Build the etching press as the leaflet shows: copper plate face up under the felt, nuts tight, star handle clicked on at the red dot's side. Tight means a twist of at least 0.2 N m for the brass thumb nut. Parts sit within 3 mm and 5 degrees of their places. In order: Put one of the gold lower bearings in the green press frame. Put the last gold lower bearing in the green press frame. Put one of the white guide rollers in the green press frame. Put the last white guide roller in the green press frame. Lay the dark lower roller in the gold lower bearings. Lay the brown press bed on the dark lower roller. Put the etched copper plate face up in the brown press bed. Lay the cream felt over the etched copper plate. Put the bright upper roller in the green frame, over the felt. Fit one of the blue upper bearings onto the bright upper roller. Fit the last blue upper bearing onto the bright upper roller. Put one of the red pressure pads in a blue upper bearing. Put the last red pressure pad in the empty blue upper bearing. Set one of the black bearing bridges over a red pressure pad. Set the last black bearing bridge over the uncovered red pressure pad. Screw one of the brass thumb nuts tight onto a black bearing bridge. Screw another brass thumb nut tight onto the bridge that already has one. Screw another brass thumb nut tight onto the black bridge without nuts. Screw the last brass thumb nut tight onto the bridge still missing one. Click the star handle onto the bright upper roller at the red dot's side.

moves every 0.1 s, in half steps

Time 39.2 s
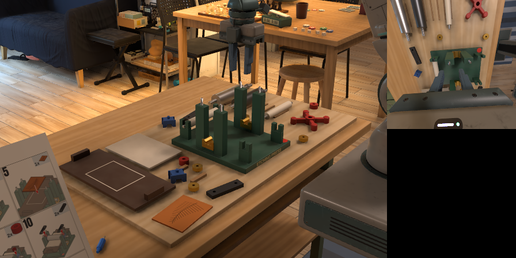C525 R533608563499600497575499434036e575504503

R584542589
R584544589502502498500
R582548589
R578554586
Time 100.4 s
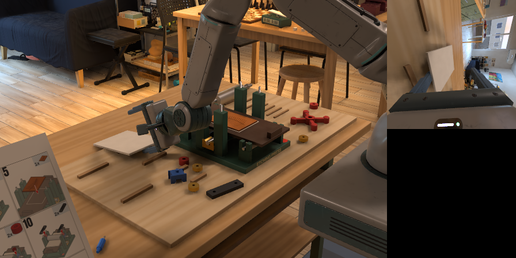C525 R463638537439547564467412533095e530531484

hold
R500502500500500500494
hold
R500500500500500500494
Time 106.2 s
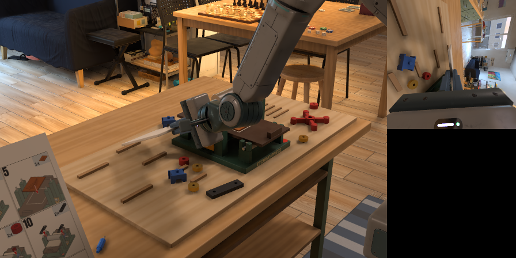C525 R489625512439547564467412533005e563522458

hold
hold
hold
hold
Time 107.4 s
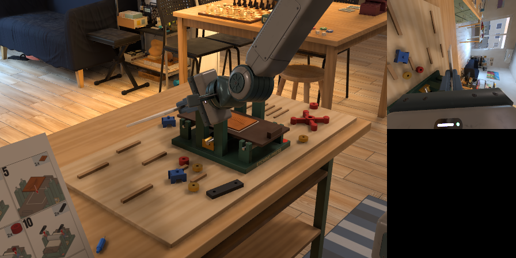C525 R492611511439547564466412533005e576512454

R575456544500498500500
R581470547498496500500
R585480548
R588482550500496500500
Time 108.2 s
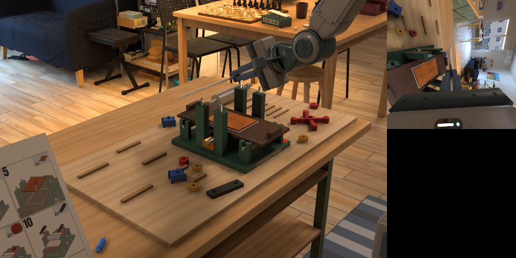C525 R526599530436549560464413533005e602499464

R554540531
R527568516
R505570503
R498550500e464520516
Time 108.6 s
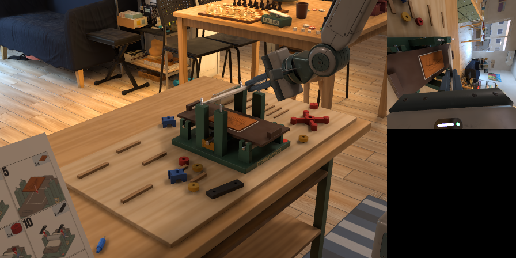C525 R533609535436549559464413533005e598503472

R502526500
hold
hold
hold
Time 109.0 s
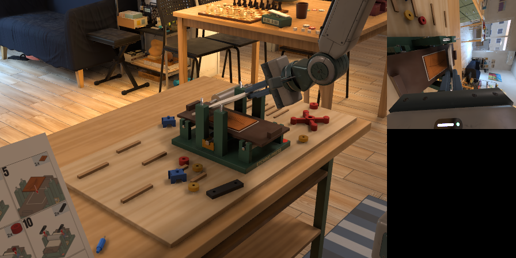C525 R534612534436549559464413533005e595505473

hold
R500508500502500502500
R500516500
R500520500
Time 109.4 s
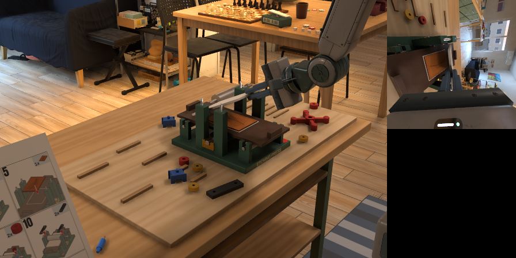C525 R534613534435548559464412532005e594506474

R500518500
hold
hold
hold
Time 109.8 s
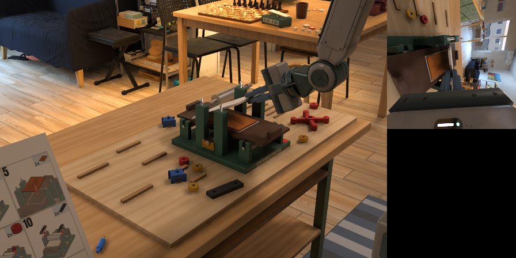C525 R534615534435548559464412532005e592507475

R500502500500502500519
hold
hold
hold
R500506500
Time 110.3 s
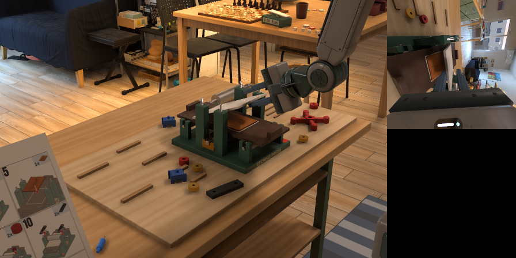C525 R534615534436548560465412533024e592507475

R503516495
R507530493
R511540492500500498500
R511544492497500496500
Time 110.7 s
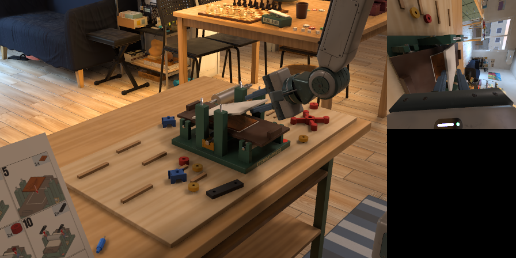C525 R535620533436548560464412533024e589509477

R509542492495500497500
R505538495495500495500
R504532497495500495500
R502526498495500495500
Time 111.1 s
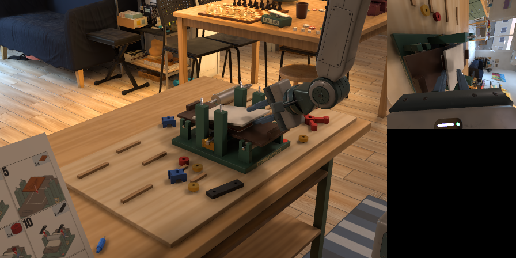C525 R536627532438552558462415535024e586513480

R504520497
R502512500
R504506497
R507502493
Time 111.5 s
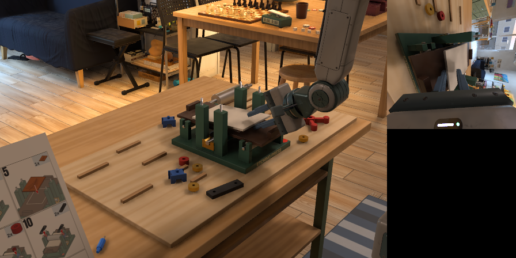C525 R537630532438554558460416536024e585514481

R510502490
R510500490
R511500492
R509496492
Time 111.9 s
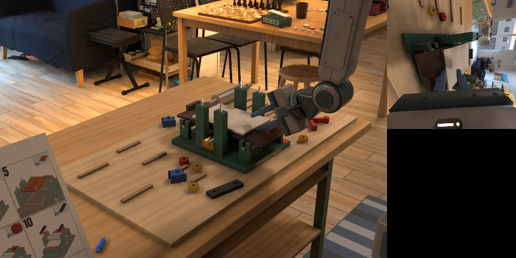C525 R538629530438554557460416536024e585513481

R507494495
R505492495
hold
hold
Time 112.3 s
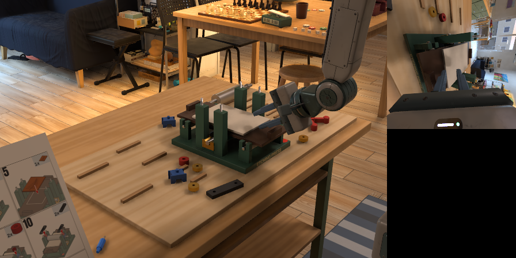C525 R540628529438554558460416536024e587512480

hold
R498484500
R500468500
R500464500
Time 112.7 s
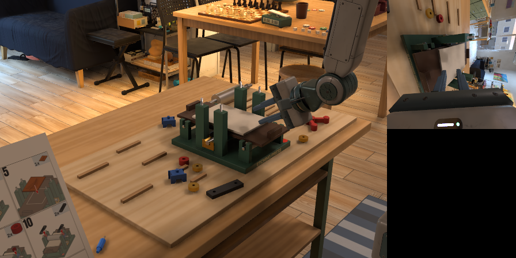C525 R540623529438554558461416536024e589509478

R502474500
R498486500
R500496500
hold
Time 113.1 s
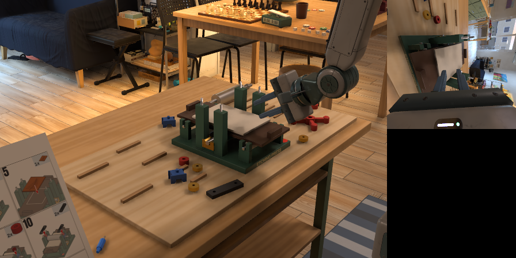C525 R540621529438554557460416536024e593507475

hold
B504500500
B515500500
B531500500
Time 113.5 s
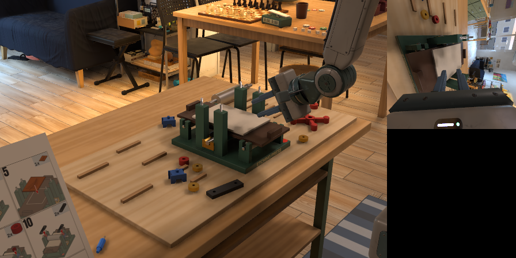C525 R537620531438553558461416536024e591507477

B547500500
B557500499
B561500499
B558500499
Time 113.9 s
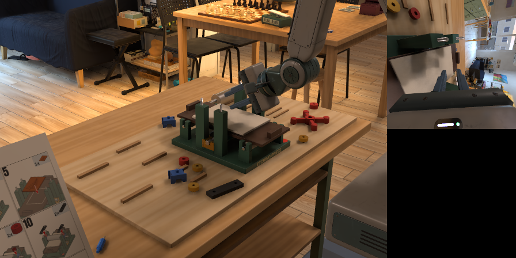C525 R520621547438554558460416536024e576507491

B550500500
B537500500
B521500500
hold
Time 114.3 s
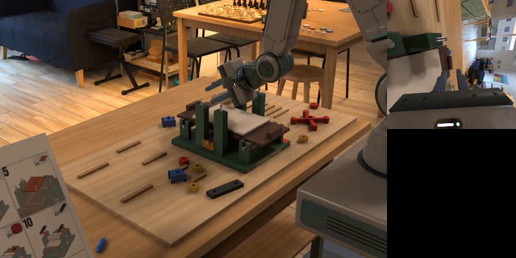C525 R511621556439554558460416537024e564507502

hold
hold
hold
hold
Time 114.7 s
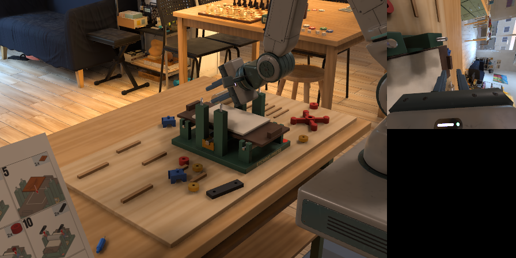C525 R511621555438554558461416537024e564507501

hold
R501476506498500498500
R502452514495500495500
R508444537490500490500
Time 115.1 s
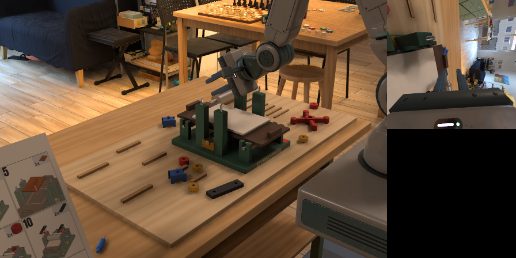C525 R511616557439555557459417538024e569503499

R512460559483500483530
R515484575480500477500
R517504574480500477500
R516516570480500477500
